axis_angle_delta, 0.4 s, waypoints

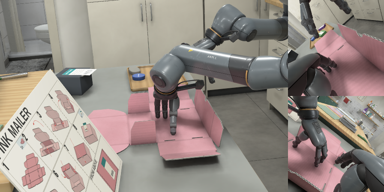R 391 -110 886, 9 2 -100, 100 1 9, 96, tips 17 -13 122, 29 106 123, 6 107 124, -18 107 121. L 481 5 797, 2 -2 -100, 0 100 -2, 96, tips 17 9 122, 29 -107 123, 6 -107 124, -18 -106 121. Base. Camera 586 1177 1321, -2 -94 -35, -100 5 -7

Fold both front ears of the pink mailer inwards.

right position: 0.2 -0.8 -0.1; rotation: 0.01 0.01 1.00 0.5; gripper: 7.3; thumb: 0.0 1.5 0.1; index: -0.2 -1.9 0.2; middle: 0.0 -1.5 0.0; ring: 0.1 -1.6 0.0
left position: 0.0 0.7 2.0; rotation: 0.50 0.29 0.81 3.8; gripper: 6.7; thumb: -0.1 -1.8 0.2; index: -0.2 1.9 0.2; middle: 0.0 1.3 0.0; ring: 0.1 1.4 0.0
base: 0.0 0.0 0.0
